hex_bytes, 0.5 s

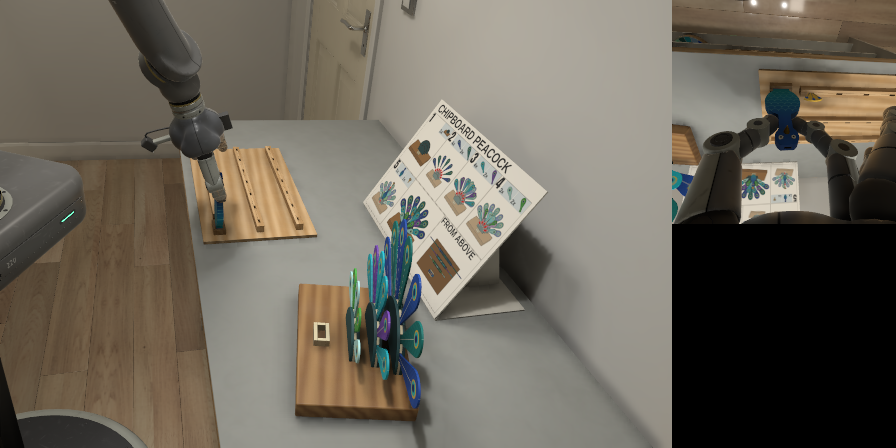R -174 583 1033, 27 95 16, -29 -8 95, 15, tips 0 -19 176, 30 124 157, 0 19 178, -30 124 157. Base. Camera 694, 6 53 85, 99 -11 0

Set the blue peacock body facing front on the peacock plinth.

7BE80373F800800800FF980084D7DC80075D87C8007877D080075D87C800800800
